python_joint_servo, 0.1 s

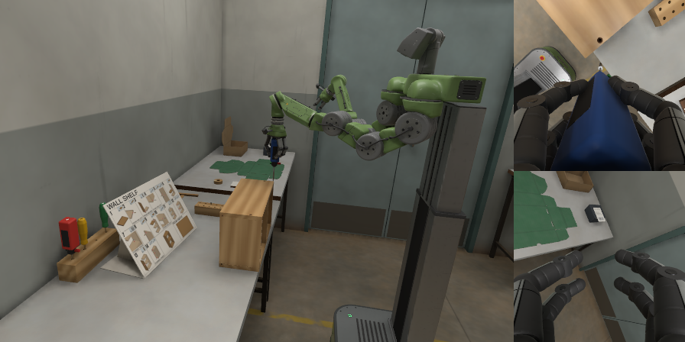R joints 60 35 50 59 34 -108 75, 423 -790 538, 40 -71 -57, -35 -70 62, 35, tips 19 -25 146, 18 26 147, -18 25 147, -18 -25 146. L joints -30 56 44 8 52 -138 -136, 599 -104 350, -1 1 -100, 78 -62 -2, 19, tips 24 16 144, 18 -19 145, -18 -14 144, -18 16 144. Torso joints 750. Base. Camera 417 1426 755, 16 -94 -30, -98 -19 5
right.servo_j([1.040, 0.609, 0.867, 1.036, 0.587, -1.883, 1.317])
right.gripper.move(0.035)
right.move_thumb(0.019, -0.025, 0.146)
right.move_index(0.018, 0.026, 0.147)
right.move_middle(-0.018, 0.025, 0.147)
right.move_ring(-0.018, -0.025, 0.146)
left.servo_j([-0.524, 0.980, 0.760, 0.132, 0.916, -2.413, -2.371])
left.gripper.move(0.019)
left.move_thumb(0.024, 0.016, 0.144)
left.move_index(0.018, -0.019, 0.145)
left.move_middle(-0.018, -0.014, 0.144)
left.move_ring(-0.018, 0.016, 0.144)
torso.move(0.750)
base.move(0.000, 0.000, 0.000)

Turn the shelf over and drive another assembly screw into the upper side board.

right.servo_j([1.040, 0.608, 0.868, 1.038, 0.587, -1.883, 1.317])
right.move_thumb(0.019, -0.026, 0.146)
right.move_middle(-0.018, 0.026, 0.147)
left.servo_j([-0.524, 0.983, 0.763, 0.129, 0.918, -2.416, -2.368])
left.gripper.move(0.004)
left.move_thumb(0.020, -0.015, 0.125)
left.move_index(0.013, 0.027, 0.116)
left.move_middle(-0.022, 0.029, 0.105)
left.move_ring(-0.023, -0.027, 0.116)
